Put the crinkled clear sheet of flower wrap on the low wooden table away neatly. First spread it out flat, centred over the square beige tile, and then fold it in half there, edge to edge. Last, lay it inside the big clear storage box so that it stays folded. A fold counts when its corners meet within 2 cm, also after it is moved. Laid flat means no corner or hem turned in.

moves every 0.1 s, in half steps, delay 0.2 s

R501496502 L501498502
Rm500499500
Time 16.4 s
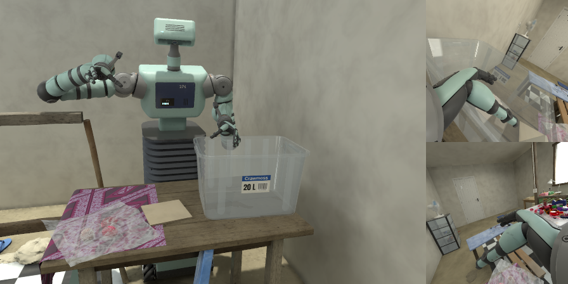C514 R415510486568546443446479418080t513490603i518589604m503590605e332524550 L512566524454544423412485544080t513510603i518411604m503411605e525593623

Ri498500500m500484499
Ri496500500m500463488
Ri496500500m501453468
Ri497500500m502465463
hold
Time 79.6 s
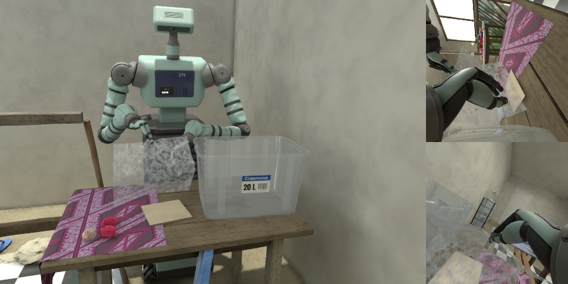C514 R444565509552578466526447419000t511536605i514545606m505538553e373578592 L468598533523576440583517553013t513473605i518448606m504448605e539574611

hold
R500494504504500498500
R499492507506502499500
R497490508511504499500
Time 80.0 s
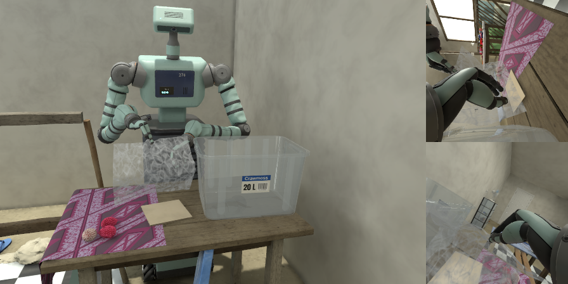C514 R444565509552578466526448419000t511536605i514545606m505538553e373578592 L468598533523576440583517553013t513473605i518448606m504448605e539574611

R496488511515504500500
R497484512517504499500
R497484512517504499500
R498488510513504500500
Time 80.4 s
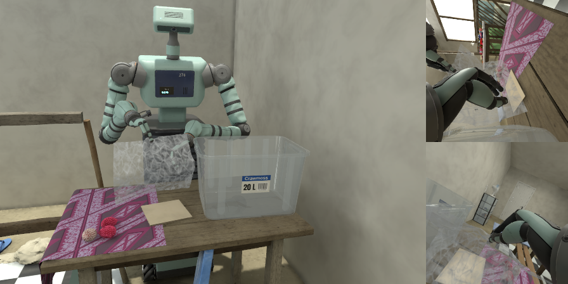C514 R443563511552581473523456413000t511536605i514545606m505538553e376579590 L468598533523576440583517553013t513473605i518448606m504448605e539574611

R499492507509504500500
hold
R499496503
hold
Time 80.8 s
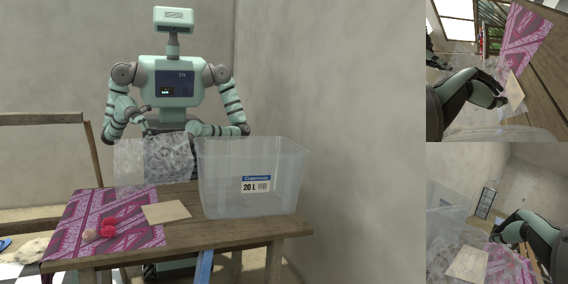C514 R443562512552583478521463410000t511536605i514545606m505538553e378579589 L468598533523576440583517553013t513473605i518448606m504448605e539574611

hold
hold
hold
hold
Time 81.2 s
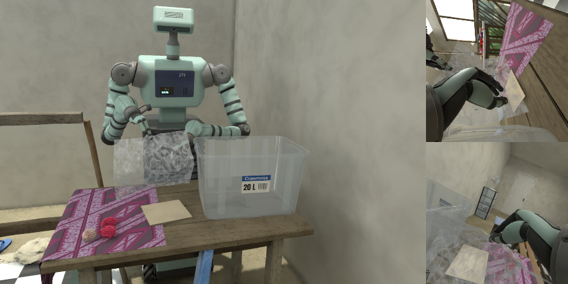C514 R443562512552583478521463410000t511536605i514545606m505538553e378579588 L468598533523576440583517553013t513473605i518448606m504448605e539574611

hold
hold
hold
hold
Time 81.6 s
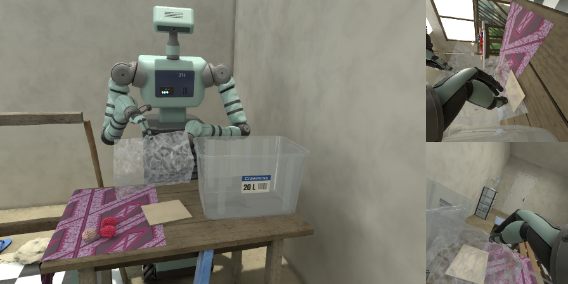C514 R443562512552583478521463410000t511536605i514545606m505538553e378579588 L468598533523576440583517553013t513473605i518448606m504448605e539574611

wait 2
R500506504500502500500
R499514507500504500500
R498522510500506500500
R498526510497506499500
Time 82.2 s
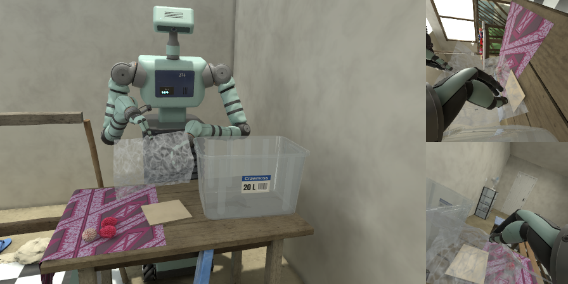C514 R443563513551583477520463409000t511536605i514545606m505538553e378580591 L468598533523576440583517553013t513473605i518448606m504448605e539574611

R498528510496504500500
R498526510493504499500
R498524510488502499500
R499522512487500500500
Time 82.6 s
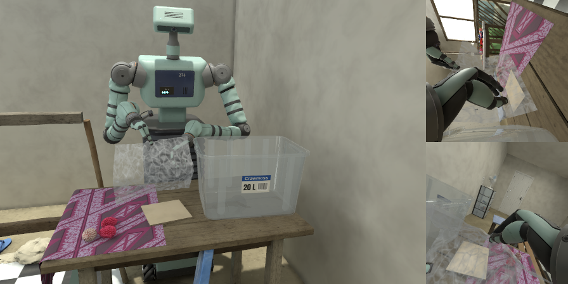C514 R443569514551582474516461409000t511536605i514545606m505538553e377580599 L468598533523576440583517553013t513473605i518448606m504448605e539574611

R496522511482498500500
R498522510479496499500
R500522509479494499500
R499522507479494499500
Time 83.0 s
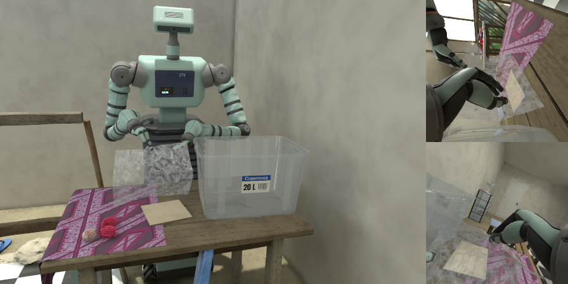C514 R442575516551578464517450415000t511536605i514545606m505538553e373578607 L468598533523576440583517553013t513473605i518448606m504448605e539574611

R498522505481494498500
R500520504481492498500
R501516502486494498500
R501508502492496497500
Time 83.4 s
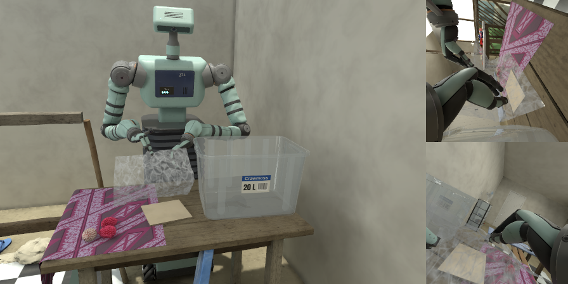C514 R442580517554571456520438424000t511536605i514545606m505538553e368576611 L468598533523576440583517553013t513473605i518448606m504448605e539574611

R501502502495498498500
hold
hold
hold
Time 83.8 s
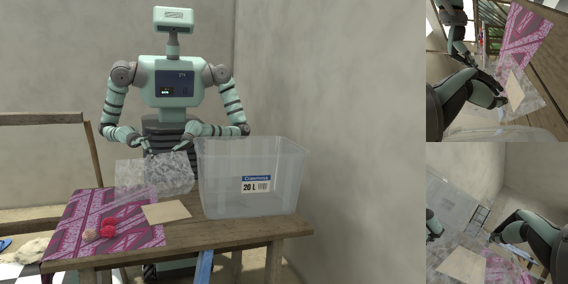C514 R442582517556568453521433429000t511536605i514545606m505538553e367575611 L468598533523576440583517553013t513473605i518448606m504448605e539574611

hold
R499500503497500499500 L502496504502500504500
R499506503493500499500 L504492509504498509500
R500514500486498498500 L507488514506498517500
R500520500480498496500 L509488520508500523500
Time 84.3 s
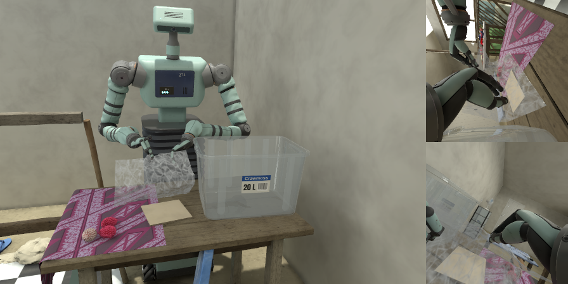C514 R442583517557566451521431430000t511536605i514545606m505538553e367575611 L469597534521578441582519554013t513473605i518448606m504448605e539574612

R501524502478498495500 L512486521509500524500
R501524502478496495500 L511486519509498524500
R502524499480496496500 L509488514507498519500
R501524497482498495500 L504492509503500512500
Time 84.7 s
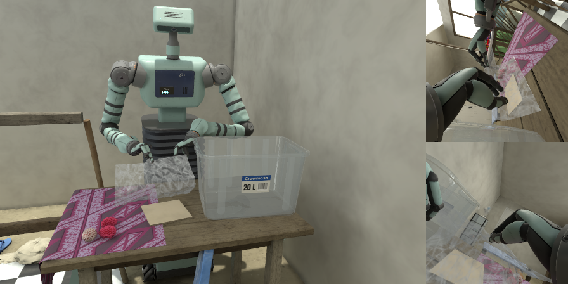C514 R442588516560556443520420443000t511536605i514545606m505538553e368575612 L470595538507584447577529556013t513473605i518448606m504448605e545572616

R501524497484498494500 L503496505501500506500
R501524497485496496500
R501524497485496496500
R501522497487498495500
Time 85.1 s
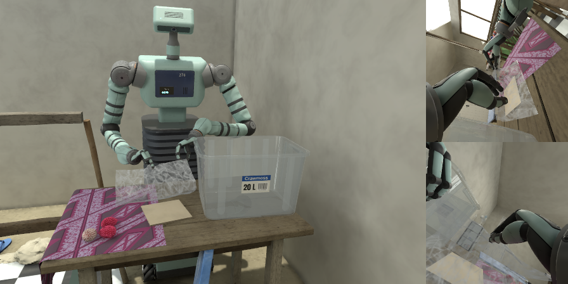C514 R443594515563546437518413454000t511536605i514545606m505538553e370576610 L471594539502586448575533557013t513473605i518448606m504448605e547571618

R501518497489498496500
R502512499492498497500
R500506500
hold
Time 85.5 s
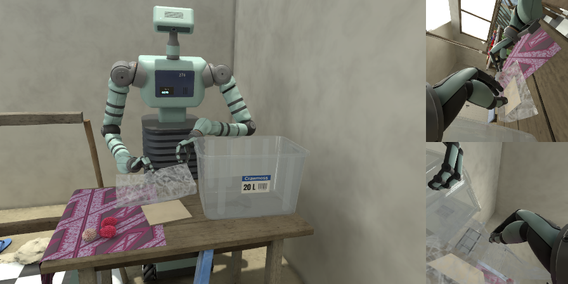C514 R443598514565538435516409462000t511536605i514545606m505538553e372577607 L471594539502586448575533557013t513473605i518448606m504448605e547571618

hold
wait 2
R501498497503500501500
R504498494506498504500
R507498486512498507500
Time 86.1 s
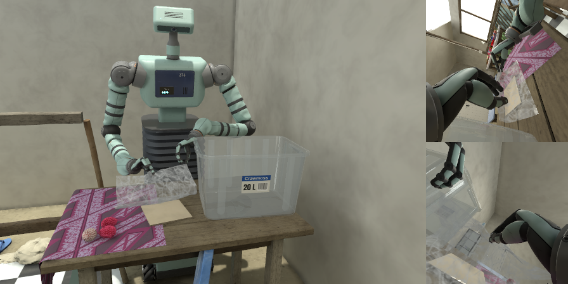C514 R443599514565539435516409462000t511536605i514545606m505538553e372578606 L471594539502585448575533557013t513473605i518448606m504448605e547571618

R507498481518498509500
R508500479519498509500
R510502478519498507500
R508506479517498508500
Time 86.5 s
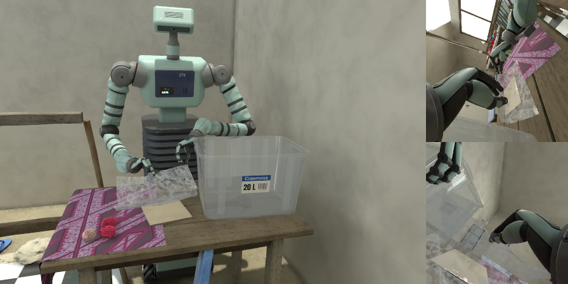C514 R444599511564547440521413454000t511536605i514545606m505538553e370577604 L471594539502585448575533557013t513473605i518448606m504448605e547571618

R507508481512498507500
R507506486509498505500
R506504489508498503500
R504502494
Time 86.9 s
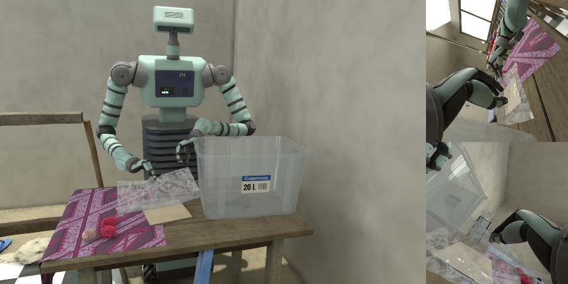C514 R446602506562558448526421444000t511536605i514545606m505538553e369577596 L471594539502585448575533557013t513473605i518448606m504448605e547571618

hold
hold
hold
hold
R500496500502502504500
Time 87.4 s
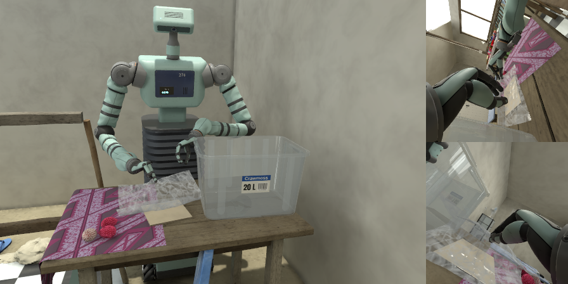C514 R447603505562560450527423442000t511536605i514545606m505538553e368577594 L471594539502585448575533557013t513473605i518448606m504448605e547571618

R501494497505504506500
R503492492511508510500
R505492487516510515500
R505492487517512517500
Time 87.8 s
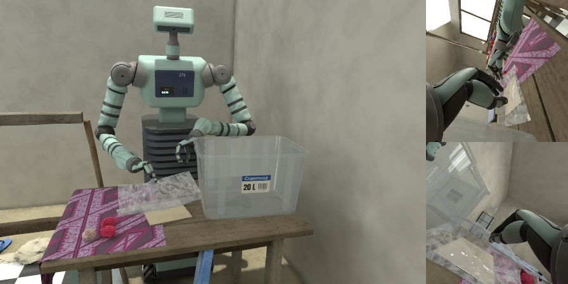C514 R447602504557565451529428437000t511536605i514545606m505538553e370577595 L471594539502585448575533557013t513473605i518448606m504448605e547571618

R505494487514512516500
R504496489510508513500
R504496494508504507500
R501496497504502505500
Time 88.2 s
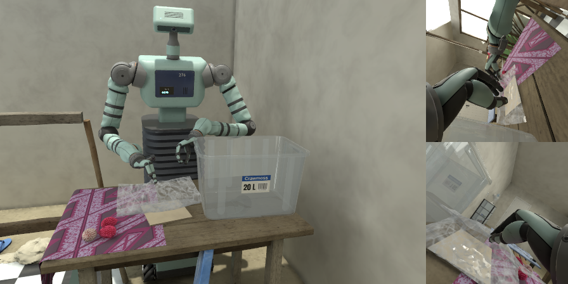C514 R448602501547575454531437429000t511536605i514545606m505538553e373578594 L471594539502585448575533557013t513473605i518448606m504448605e547571618

R500496500501502502500
hold
hold
R499498503
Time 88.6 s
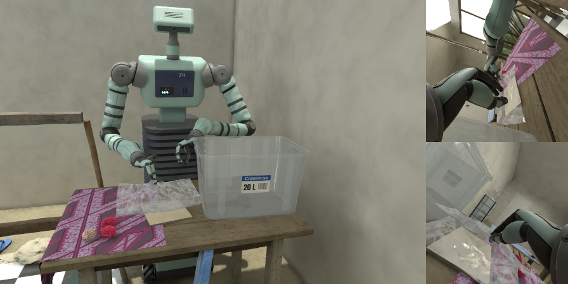C514 R448602500544578455531440426000t511536605i514545606m505538553e375579594 L471594539502585448575533557013t513473605i518448606m504448605e547571618

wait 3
R499496503497500499500 L498496496499498503500t499499500i500501500m500501500
R498496505496498497500 L499492487498494505500t499498500i500502500m500502500
R497498508496498495500 L499488474495488509500t500494499i500504499
R498498510494500496500 L497484461493482514500t500497500i500503500m500502500
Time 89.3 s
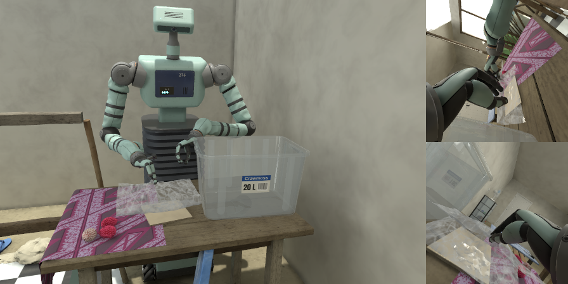C514 R448602501544577454531439427000t511536605i514545606m505538553e375579594 L471594538502585448574534558012t513473605i518449606m504449605e546572618

R497498512491500495500 L498484453492478517500t500496499i500503499
R495498513490498493500 L493486448491476518500t501493498i499505499m500502499
R495496513492498493500 L490490445490474520500t500499500i500501500m500501500
R493498514490498493500 L486494447488472521500m500502500
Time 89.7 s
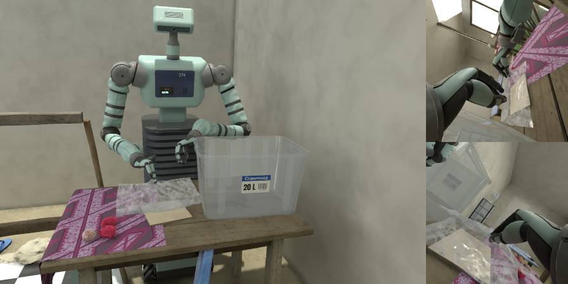C514 R447602503547573451529434431000t511536605i514545606m505538553e374579598 L471591529500583444561544566004t513468604i518452605m504451605e536576618

R494498516490498493500 L484500448488472521500t500499500i500500499m500501500
R496498515490498493500 L483502449488472521500t500499500i500501500m500502500
R495498513490498493500 L481504449488472521500t500496500i500503500m500504500e404508498
R497498512492498493500 L481506454490476520500i500502501m500504500e422500488
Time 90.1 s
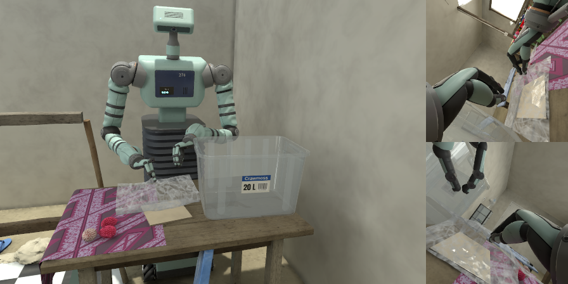C514 R446602505552567447527428436000t511536605i514545606m505538553e374579602 L467591516499578438538558572001t513466604i518454604m504452605e517581619

R497498508496498495500 L487502473494486511500i500504500m500505500e483496473
L494498492497494504500t500497499i500502499m500501500e548492456
Lt501492497i499506498m500502499e578486444
Li499505498e579478437
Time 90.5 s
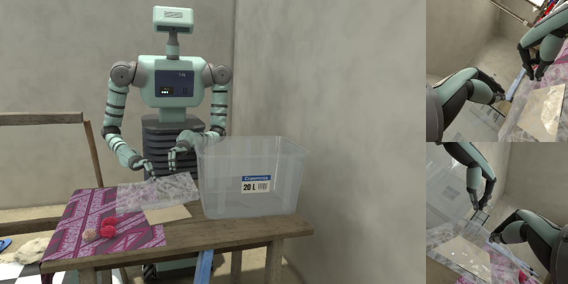C514 R445602507555562445525424440000t511536605i514545606m505538553e373578603 L464592508500575434521565573000t513465605i518456606m504457605e513580614

Lt500496499i500503499m500501500e573468430
R501496502 Li500503499e565462427
R500496504497500499500 L495500489498494505500e524474447
R497498508494500496500 L490502474495486513500m500501499e475496474
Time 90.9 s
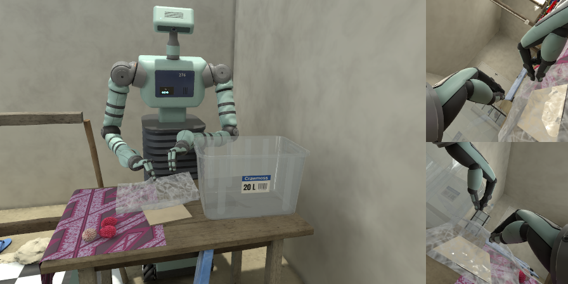C514 R446602507555563445525424439000t511536605i514545606m505538553e373578603 L464592508500574433521566573000t512464604i518456605m504457605e529574599

R497498508494498496500 L488500475495488513500e465502487
R499496507496498495500 L491500486497492508500e479500488
R500496504 L497498493e489498492
L499496498498498501500e496500495
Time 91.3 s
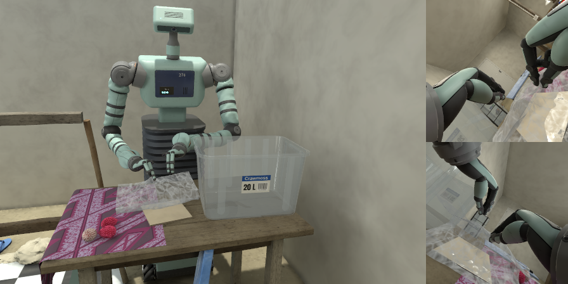C514 R445602508557559443524422442000t511536605i514545606m505538553e373578604 L462593503500572431510569572000t512464604i518456605m503457605e524573595

hold
hold
hold
hold
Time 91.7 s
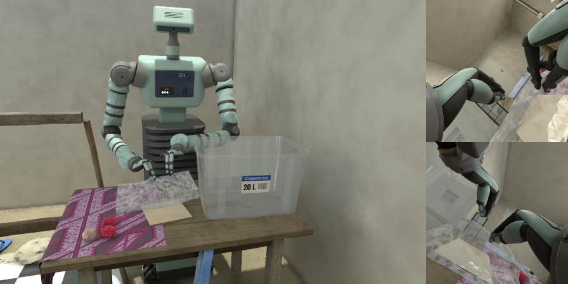C514 R445602508557559443523421443000t511536605i514545606m505538553e373578604 L462593502501572430508570571000t512464604i518456605m503457605e523573594

R501496502
R501494502 L501496502
Re498514501 Le505516496
Re496524502 L501494502e506528493
R500496500e491530500 Le507538492
R500492500e490532498 Le507540490
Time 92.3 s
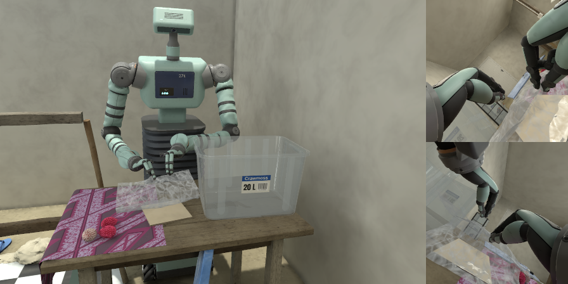C514 R445602509557559443523422442000t511536605i514545606m505538553e373581605 L462593503501572430508569572000t512464604i518456605m503457605e524576594

Re490538498 Le504546489
Re489540496 Le503550488
Re491542495 Le502552486
Re493542494 Le500552485
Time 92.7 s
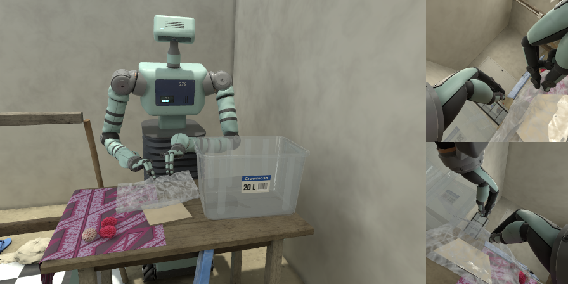C514 R445601508557559443523422442000t511536605i514545606m505538553e370588604 L462593502501572430508569572000t512464604i518456605m503457605e525586592

R501496502e495540494 L501496502e497550484
Re495538494 Le495546485
R501498502e497532493 Le494540487
Re497526493 L501498502e495532489
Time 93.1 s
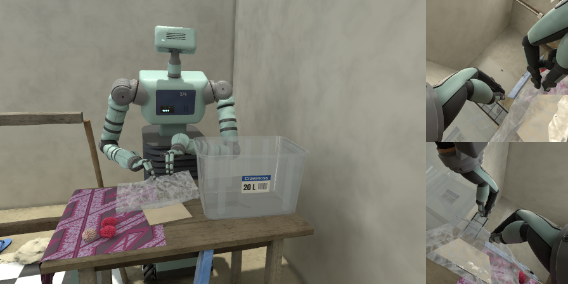C514 R445601508557559443523422442000t511536605i514545606m505538553e369597603 L462593502500572430508569572000t512464604i518456605m503457605e525597589

R501498502 Le496522491
hold
hold
hold
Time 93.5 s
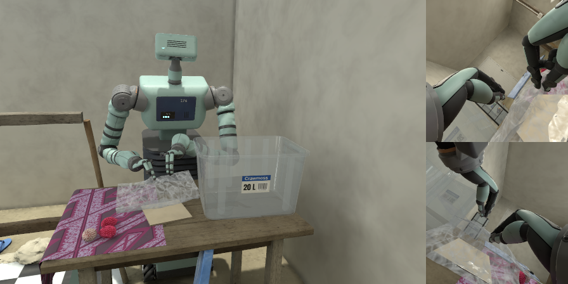C514 R445602508557559443523422442000t511536605i514545606m505538553e368601603 L462593502501572430508569571000t512464604i518456605m503457605e524602587

hold
hold
hold
R501500502 L501496502
Re502494499 L499486503e501490497
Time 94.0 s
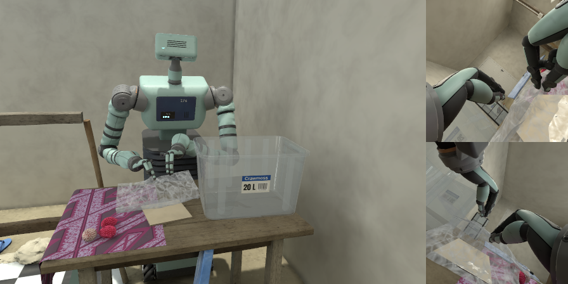C514 R445602508557559443523421443000t511536605i514545606m505538553e368601603 L462593502501572430508570571000t512464604i518456605m503457605e524602587

R501500502e503482501 L499474503e502474499
Re506470504 L499468503e503458505
Re508464503 L502466504e503452507
Re508464503 L502466504500500500500e503450507
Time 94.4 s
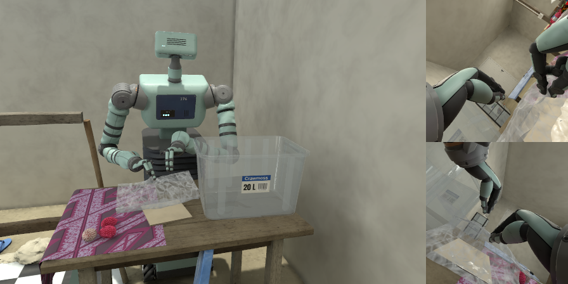C514 R445602508557558442523421443000t511536605i514545606m505538553e369598603 L462588502501571430508570571000t512464604i518456605m503457605e524597587

Re508466503 L501468502e503452505
R501498502e507470501 L500474500e503456505
Re504476500 L500480500e502468504
R498496501 Le501482502
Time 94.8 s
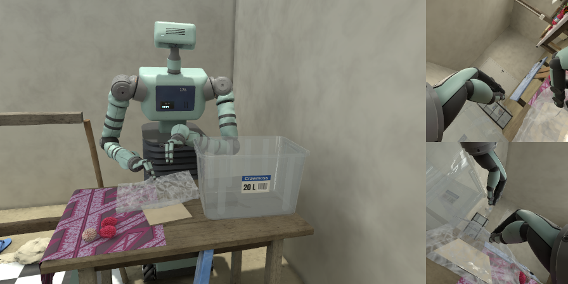C514 R445602509558558443523421443000t511536605i514545606m505538553e370590604 L462581503501571430508570571000t512464604i518456605m503457605e524587589

R498498501 L503498501
hold
hold
hold
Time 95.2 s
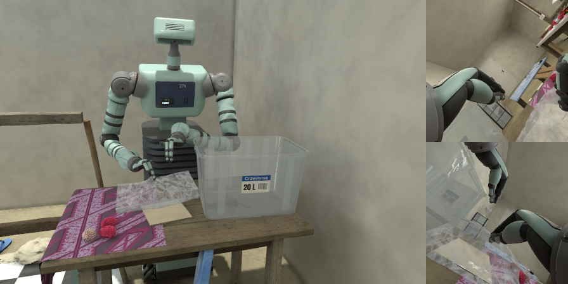C514 R445602508557559443523421443000t511536605i514545606m505538553e370588604 L462581502501572430508570571000t512464604i518456605m503457605e524585589

hold
R501496502 L499496503t502496499i500501500
Lt516490497i501486502m500495503
Lt532480489i503456498m499463507
Lt537470477i505437485m499437497
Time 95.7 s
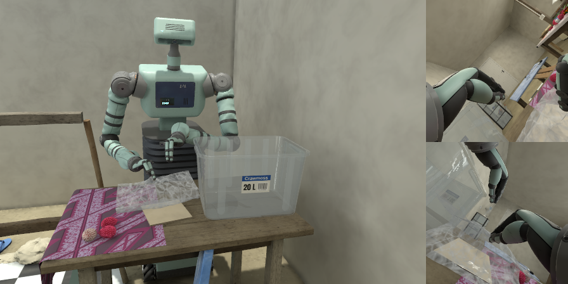C514 R445602508557559443523421443000t511536605i514545606m505538553e370588604 L462581502501571430508570571000t516462604i518452607m503456605e524585589

R501496502 Lt524465467i503442475m500428481
Lt506468468m501449476
Lt497478478
Lt496489488i500496496
